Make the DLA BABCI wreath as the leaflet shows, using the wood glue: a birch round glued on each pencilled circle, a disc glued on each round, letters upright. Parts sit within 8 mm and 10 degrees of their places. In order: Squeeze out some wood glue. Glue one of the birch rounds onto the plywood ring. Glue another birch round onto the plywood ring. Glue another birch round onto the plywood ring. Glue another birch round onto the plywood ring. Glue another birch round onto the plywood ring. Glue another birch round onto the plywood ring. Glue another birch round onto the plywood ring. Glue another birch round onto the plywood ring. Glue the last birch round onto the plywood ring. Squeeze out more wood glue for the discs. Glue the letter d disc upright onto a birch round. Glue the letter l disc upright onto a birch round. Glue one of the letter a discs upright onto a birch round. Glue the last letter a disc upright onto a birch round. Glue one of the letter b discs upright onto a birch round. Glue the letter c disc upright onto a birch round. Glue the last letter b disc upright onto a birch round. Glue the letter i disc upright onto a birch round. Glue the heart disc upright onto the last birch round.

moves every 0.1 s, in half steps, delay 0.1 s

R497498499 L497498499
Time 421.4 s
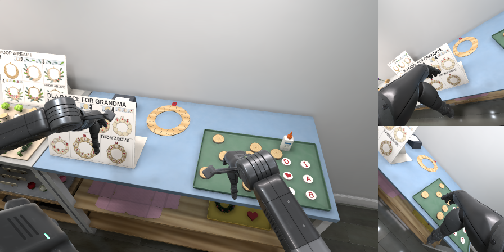C546 R532657349500600500490500600096t515488623i521606624m504606625r487607622l472604602e562621253 L425645379500600500510500400096t515512623i521394624m504394625r487393622l472396602e355618329

R497504499e505512504 L497504499e505516507
R498516501e510536510 L498520501e506548523
R498536504e510560515 L499540503e508580536
R498552504497500499500e508574516 L499556506497500499500e509598542
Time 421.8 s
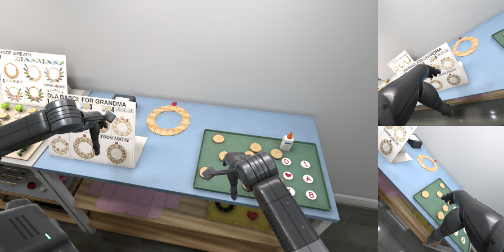C546 R532659349500600500490500600096t515488623i521606624m504606625r487607622l472604602e563623253 L425648379500600500510500400096t515512623i521394624m504394625r487393622l472396602e355621331

R498558504e505574511 L498560504e509600542
R497552502e500568507 L497554502e509590538
R497550499e498566504 L497550499e509586535
R498544497e497562502 L498546497e513578533
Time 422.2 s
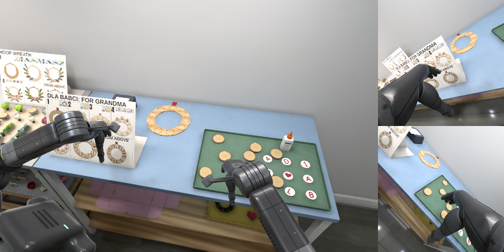C546 R531670350500600499490501600096t515488623i521606624m504606625r487607622l472604602e564637256 L425659381500600499510499400096t515512623i521394624m504394625r487393622l472396602e356640339

R498538497e496558501 L498542497e513572530
R498538497e494558502 L498538497e512564528
R499540496e493562500 L498538497e507554524
R498532494e493566500 L498530494e504538519
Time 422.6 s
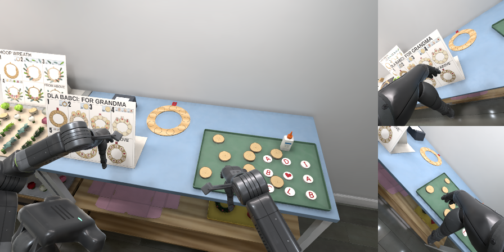C546 R531679350500600499490501600096t515488623i521606624m504606625r487607622l472604602e563649256 L425668380500600499510499400096t515512623i521394624m504394625r487393622l472396602e358655345

R500516493503500501500e496554501 L499514491503500501500e502518511
R497500492e497532499 L499498488e502502503
R498494494
hold
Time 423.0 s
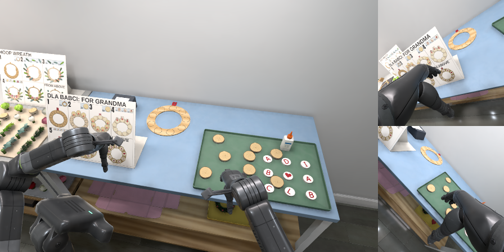C546 R531682349500600500490500600096t515488623i521606624m504606625r487607622l472604602e562659256 L425670379500600500510500400096t515512623i521394624m504394625r487393622l472396602e358660347

hold
hold
R512502504503506501500t500502501i500498501m500498500r500498500l500499501 L487504495500508500500e478496493
R530506509505512504500t500507501i500493501m500492500r500492500l500495503 L473508485502516499500e453492484
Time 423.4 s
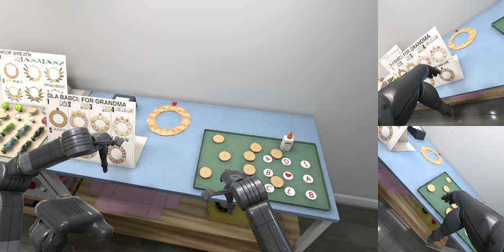C546 R532682349500600500490500600096t515488623i521606624m504606625r487607622l472604602e562659256 L425671379500600500510500400096t515512623i521394624m504394625r487393622l472396602e358659347

R556510518513524508500t500511501i500489501m500488500r500488500l500492504 L450514469502528499500e415496471
R579518526519534514500t500512500i500488500m500488500r500488500l501492504 L431520455502540499500e385504455
R604522531525546519500t500505500i500496500m500495500r500495500l501493503 L407528442502550499500e361522438
R614522529530554523500r500497500l500498501 L391528432503554498500e353546423
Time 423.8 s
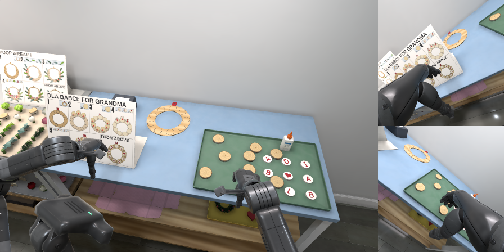C546 R544685354493599510508491599077t515501624i521592625m504593625r488593622l472596607e561660252 L415674373500600501488501401096t515512623i521394624m504394625r487393622l472396602e344659342

R610520519534558525500t500502500i500499500m500498500l500498501 L380528424503550498500e360564412
R600518512538560527500 L375526423502540499500
R586514502539560529500t500502500 L374520421500528500500
R575510493539558529500i500499500 L374516421500518500500
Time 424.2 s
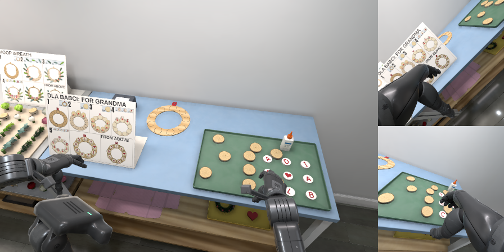C546 R564689360484592536547476585074t515503624i521591625m504591625r488592622l472593608e558663245 L393680359502600504459504409096t515512623i521394624m504394625r487393622l472396602e317669324

R562506484540556531500e476508461 L375512420500512500500
R551504479540556531500e484530462 L377512422500510500500
R546502476540556531500e492562467 L382510426498508501500
R544502475540556531500 L389508433498508501500
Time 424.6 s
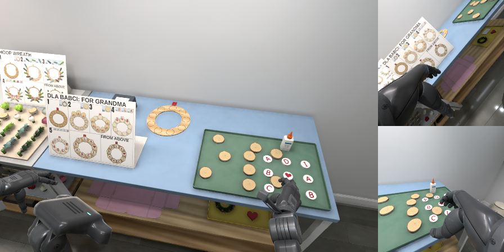C546 R576690358485575564580471553073t515503624i521591625m504591625r488592622l472593608e554665237 L370682343502600504451505413096t515512623i521394624m504394625r487393622l472396602e299678296

R542502476540556531500 L410508445
R541502479540556531500 L427506458499504498500
R541504482539552529500 L448504470499504498500
R538504484535548527500 L465502480
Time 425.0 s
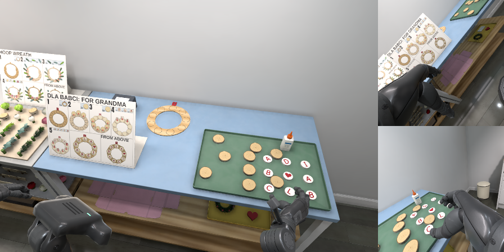C546 R585690354499553585597481513073t515503624i521591625m504591625r488592622l472593608e554682233 L353684332503600504448505415096t515512623i521394624m504394625r487393622l472396602e295681266

R530502487530542523500 L483502492
R522500490524534517500 L493502497498500501500
R515500494516524513500
R511500495511516509500
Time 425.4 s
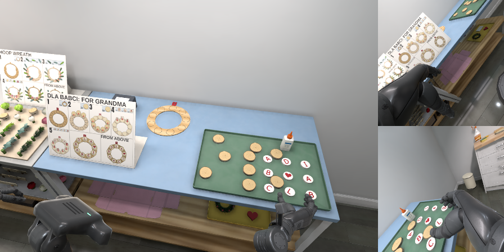C546 R591690352516537592599496485073t515503624i521591625m504591625r488592622l472593608e555694236 L350684330503600504447505415096t515512623i521394624m504394625r487393622l472396602e296681258

R506500498
hold
hold
R498500501500500500500
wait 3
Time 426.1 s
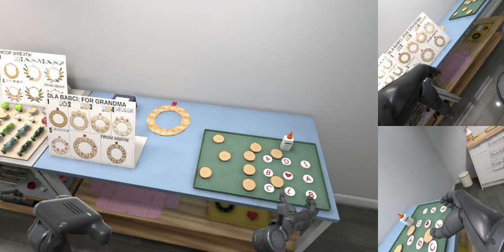C546 R592690351519534592598500480073t515503624i521591625m504591625r488592622l472593608e556696237 L350684330503600503447504415096t515512623i521394624m504394625r487393622l472396602e296681258

B501500500
B506497501
B517491502
L502500506 B530485503
B542479504
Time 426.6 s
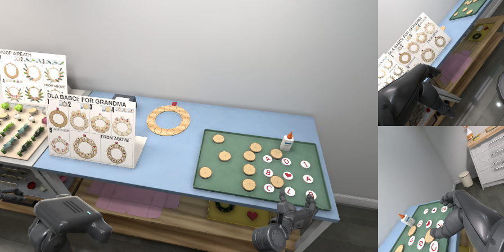C546 R593689355519533592598499480073t515503624i521591625m504591625r488592622l472593608e559695245 L351684333503600504448505415096t515512623i521394624m504394625r487393622l472396602e299681265

B550475505
B556472506
B558472506
B556473505
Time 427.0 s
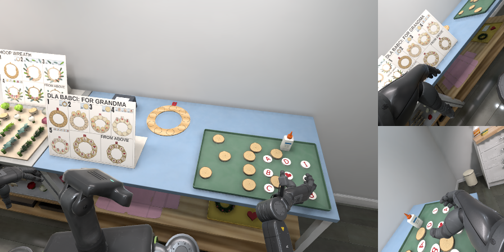C546 R599690377518534592598500481073t515503624i521591625m504591625r488592622l472593608e565695263 L358684353503600503449504414096t515512623i521394624m504394625r487393622l472396602e305681280

B552475505
B543478504
B534483504
B521489502
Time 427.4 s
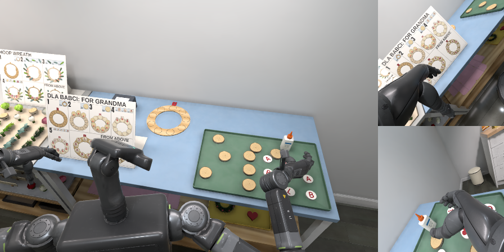C546 R607690405516534592598500483073t515503624i521591625m504591625r488592622l472593608e575696291 L365684376502600503450504413096t515512623i521394624m504394625r487393622l472396602e314681303

B508496501
hold
hold
hold
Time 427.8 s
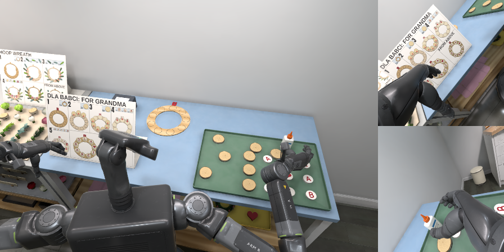C546 R608690408516534593599500483073t515503624i521591625m504591625r488592622l472593608e575696293 L366684379503600503450504413096t515512623i521394624m504394625r487393622l472396602e315681305

hold
hold
hold
hold
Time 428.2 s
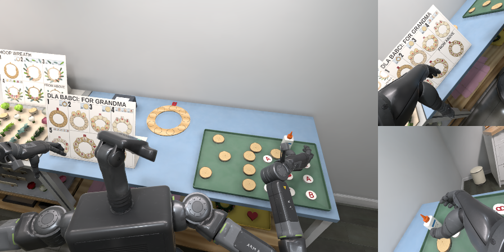C546 R608690408516534593599500483073t515503624i521591625m504591625r488592622l472593608e575696293 L366684379503600503450504413096t515512623i521394624m504394625r487393622l472396602e315681305

R502508511t500501500r500497500l500498501
R503520524t500506500i500498500m500499500
R507534541t500502500m500498500r500498500
R509542551t500504500i500498500
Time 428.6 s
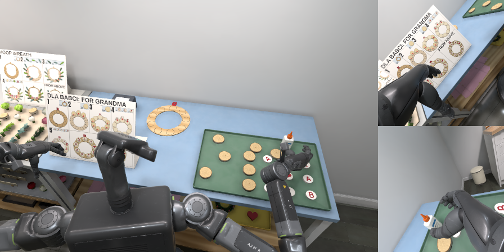C546 R608692410516534593599500483071t515504624i521590625m504591625r488590622l472591609e576696294 L366684379503600504450504413096t515512623i521394624m504394625r487393622l472396602e315681305

R510544557t500499500
R510540557
R510534557
R510530557
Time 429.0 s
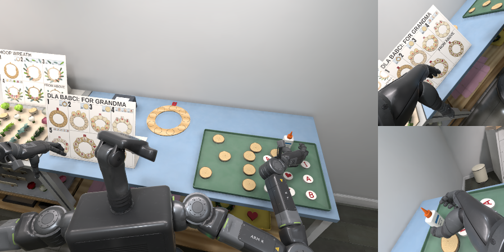C546 R610700420516534593599500483068t515506624i521588625m504589625r488589622l472591609e581696303 L366684379503600504450504413096t515512623i521394624m504394625r487393622l472396602e315681305

R508522547
R504514533t500503500i500497500m500497500r500497500l500497501
R501506516t500505500i500495500m500495500r500495500l500495501
R500500507t500505500i500495500m500495500r500495500l500496500
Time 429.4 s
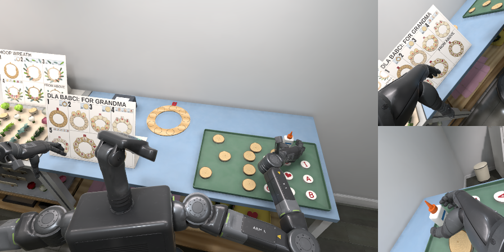C546 R612705430516534593599500483067t515506624i521588625m504588625r488588622l472590609e584695312 L366684379503600504450504413096t515512623i521394624m504394625r487393622l472396602e315681305

Rt500505500i500495500m500495500r500495500l500497500
Rt500505500i500495500m500495500r500495500l500497499
Ri500495500m500495500r500495500l500496500
Rt500504500i500495500m500495500r500495500l500496500
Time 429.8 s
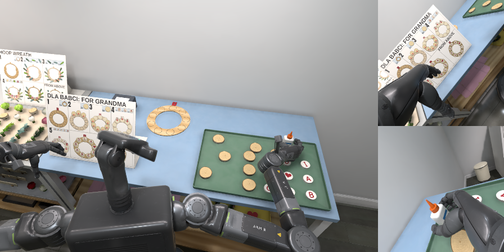C546 R612705431516534593599500483054t515512624i521581625m504582625r488582622l473584609e584695313 L366684379503600504450504413096t515512623i521394624m504394625r487393622l472396602e315681305

Rt500504500i500495500m500495500r500495500l500495500
Rt500504500i500495500m500495500r500495500
Rt500504500i500495500m500495500r500495500l500496500
R499496498t500504500i500495500m500495500r500495500l500495500
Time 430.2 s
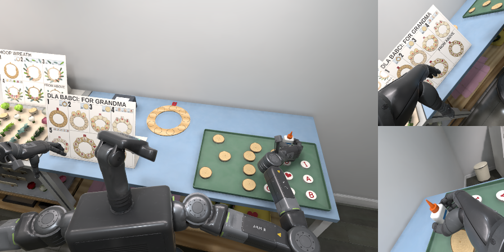C546 R612705431516534593599500483043t515517624i521575625m504575625r488575622l473578609e584695313 L366684379503600503450504413096t515512623i521394624m504394625r487393622l472396602e315681305

Rt500499500i500499500m500495500r500495500l500495500
Rt500502500i500499500m500499500r500495500l500494500
Rt500507499i500497499r500499500l500495500
Rt500513498i500495499m500500499r500499500
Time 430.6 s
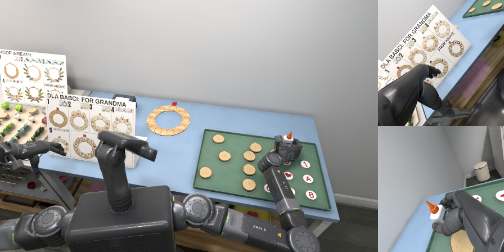C546 R612705430516534593599500483041t515516625i521572626m504571626r488570622l472572609e584695313 L366684379503600503450504413096t515512623i521394624m504394625r487393622l472396602e315681305

Rt500514498i500494499m500498499
R498490501i500493499m500496499r500498499
R498476501l500499500
R498452501
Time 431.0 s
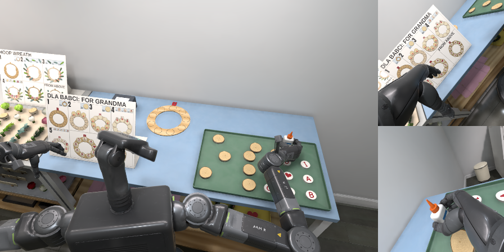C546 R612705430516534593599500483038t515519624i521572625m504572625r487571622l472569609e584695313 L366684379503600503450504413096t515512623i521394624m504394625r487393622l472396602e315681305

R499430498
R496412498498496501500
R492406498496492498500e503496512
R478418495487478494500
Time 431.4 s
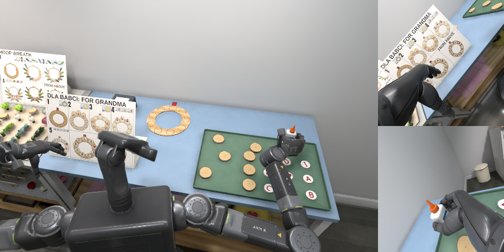C546 R611693430515535593599500484038t515519624i521571625m504572625r487571622l472568609e585693314 L366684379502600503450504413096t515512623i521394624m504394625r487393622l472396602e315681305

R461436491475458487500
R445460485465438482500
R433478483460428478500e492484472
R428490484456424476500e497484488
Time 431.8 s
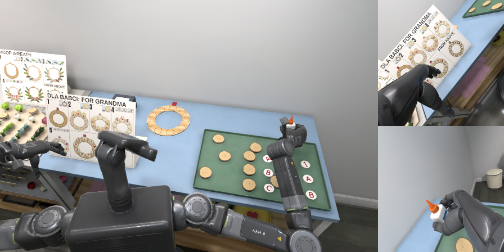C546 R602681428491551586598491515038t515519624i521571625m504572625r487571622l472568609e584691310 L366684379503600503450504413096t515512623i521394624m504394625r487393622l472396602e315681305

R423494487455420477500e505484511
R422496493457420473500
R416496499459418469500
R412496506469420463500
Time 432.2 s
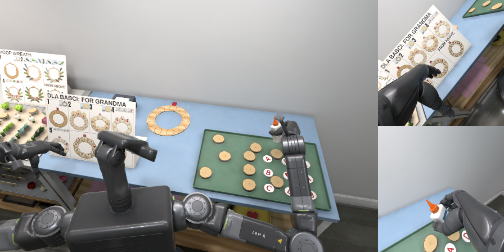C546 R589681425467573560580487559038t515519624i521571625m504572625r487571622l472568609e585688312 L366684379503600504450504413096t515512623i521394624m504394625r487393622l472396602e315681305

R407496514479420456500
R403496523492422450500
R404494532506424446500
R405492541522428446500
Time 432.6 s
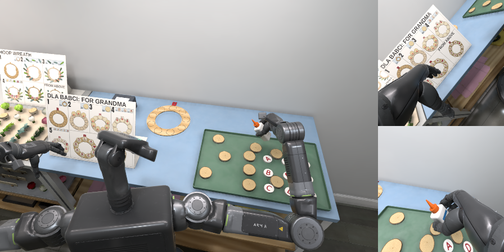C546 R571681426467590529534482593038t515519624i521571625m504572625r487571622l472568609e587685323 L366684379502600503450504413096t515512623i521394624m504394625r487393622l472396602e315681305

R410492548535432447500e504504540
R413492550543436449500
R417492552547438451500
R422492552550438452500
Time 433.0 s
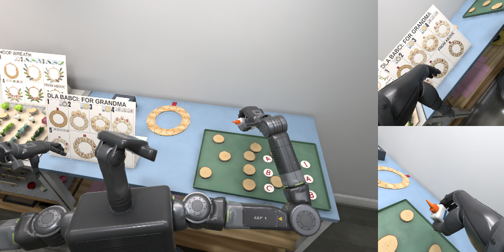C546 R554680434486592536479461590038t515519624i521571625m504572625r487571622l472568609e588685332 L366684379502600503450504413096t515512623i521394624m504394625r487393622l472396602e315681305

R422494552550438452500
R423496554552440451500
R424496555552440451500
R427496556552438451500
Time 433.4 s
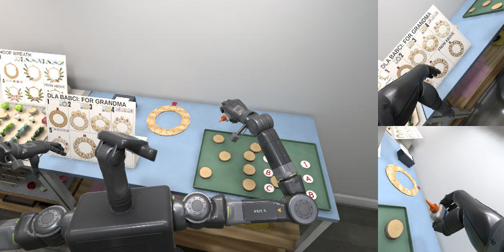C546 R539679446493579561433451556038t515519624i521571625m504571625r487571622l472568609e588684340 L366684379503600503450504413096t515512623i521394624m504394625r487393622l472396602e315681305

R428496555550438452500
R427496556552438451500
R427494556552438451500
R428494558552438451500
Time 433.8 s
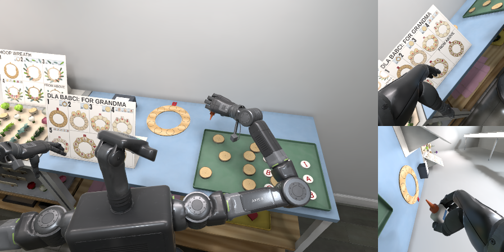C546 R522677459483554582405470500038t516519624i521571625m504571625r487571622l472568609e585682358 L366684379503600503450504413096t515512623i521394624m504394625r487393622l472396602e315681305

R429494557552438451500e463488602
R428498558550440452500e453488605
R428504558548442453500e447490600
R427520553541452460500
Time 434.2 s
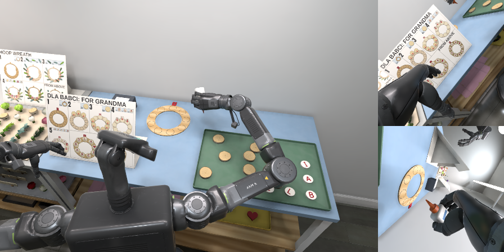C546 R509676469465536586408503461038t516519624i521571625m504571625r487571622l472568609e579681373 L366684379503600503450504413096t515512623i521394624m504394625r487393622l472396602e315681305

R430540547533464470500
R436558538520478480500
R441570530511486488500
R448572523e474522530
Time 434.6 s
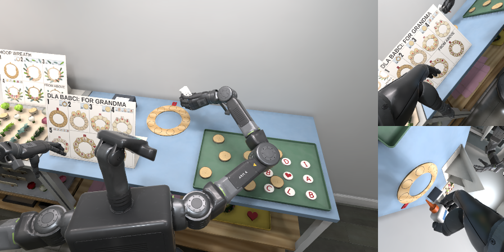C546 R494683478448526582425532442038t516519624i521571625m504571625r487571622l472568609e569682388 L366684379503600503450504413096t515512623i521394624m504394625r487393622l472396602e315681305

R452572518502498499500e479522523
R464560514e485520517
R475542509e487516513
R486524504
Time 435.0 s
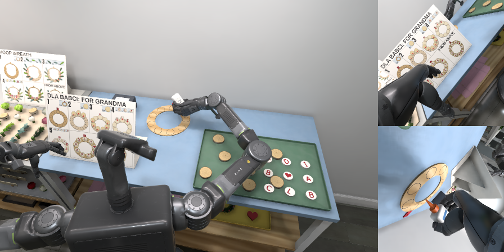C546 R485697482447525581427535441038t516519624i521571625m504571625r487571622l472568609e564686393 L366684379503600503450504413096t515512623i521394624m504394625r487393622l472396602e315681305

R494506502
hold
hold
hold
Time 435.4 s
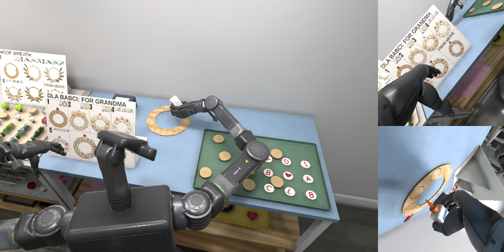C546 R483701483447525581427535441038t516519624i521571625m504571625r487571622l472568609e563687394 L366684379503600503450504413096t515512623i521394624m504394625r487393622l472396602e315681305

hold
hold
R502494496
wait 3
R499510498
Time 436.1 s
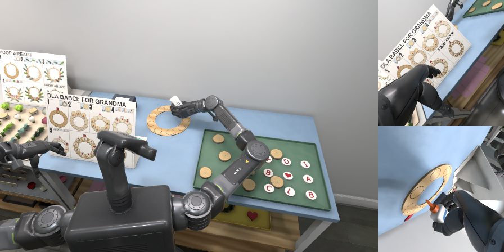C546 R483700483447525581427535441038t516519624i521571625m504571625r487571622l472568609e564687394 L366684379503600503450504413096t515512623i521394624m504394625r487393622l472396602e315681305

R497524499
R497530499
R497526499
R499518498
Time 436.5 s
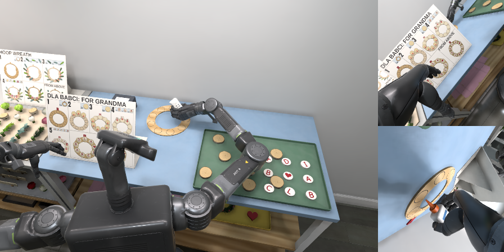C546 R482705483447525581427535441038t516519624i521571625m504571625r487571622l472568609e563689394 L366684379503600503450504413096t515512623i521394624m504394625r487393622l472396602e315681305

hold
R499492506
R495478515
R488472534
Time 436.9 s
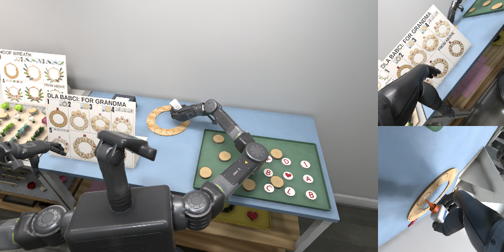C546 R482706484447525581427535441038t516519624i521571625m504571625r487571622l472568609e563690394 L366684379503600503450504413096t515512623i521394624m504394625r487393622l472396602e315681305

R483476551e456488542
R479490561e444492547
R479504561e442498544
R483514541e455510531
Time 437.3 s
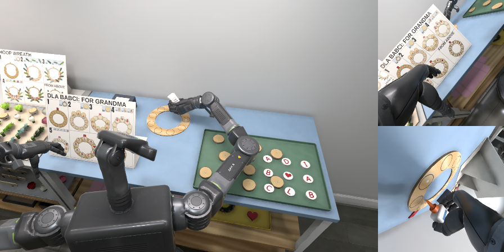C546 R478703494446525581427535441038t516519624i521571625m504571625r487571622l472568609e555689401 L366684379503600503450504413096t515512623i521394624m504394625r487393622l472396602e315681305

R494518520e475516516
R500516504e492518505
R500506500e495514503
R494492502
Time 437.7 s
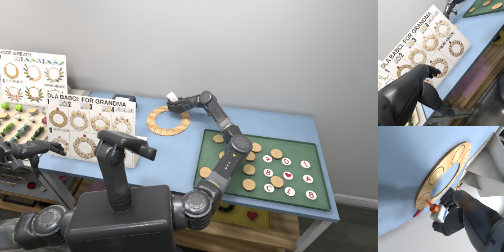C546 R477707499447525581427535441038t516519624i521571625m504571625r487571622l472568609e549692405 L366684379503600503450504413096t515512623i521394624m504394625r487393622l472396602e315681305

R485476507
R469472518
R453478527
R442492532
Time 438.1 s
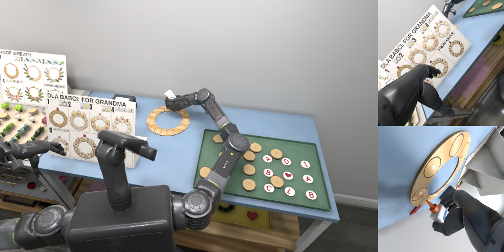C546 R473703501447525581427535441038t516519624i521571625m504571625r487571622l472568609e546690407 L366684379503600503450504413096t515512623i521394624m504394625r487393622l472396602e315681305

R444504531
R461514520
R480518510
R497516502
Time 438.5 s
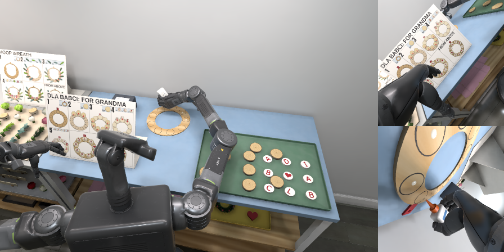C546 R463705506447525581427535441038t516519624i521571625m504571625r487571622l472568609e535690412 L366685379503600503450504413096t515512623i521394624m504394625r487393622l472396602e315681305

hold
R495492496
R484478494t499513498m500498500r501498500
R463472490e485480507
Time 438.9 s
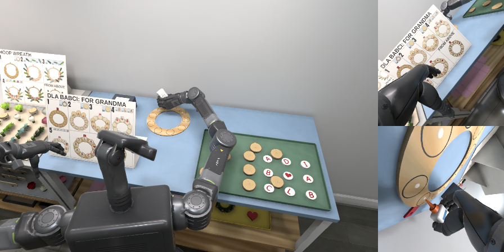C546 R462706507447525581427535441038t516519624i521571625m504571625r487571622l472568609e534691412 L366684379503600503450504413096t515512623i521394624m504394625r487393622l472396602e315681305

R446476489
R436490488
R438506487
R455516488
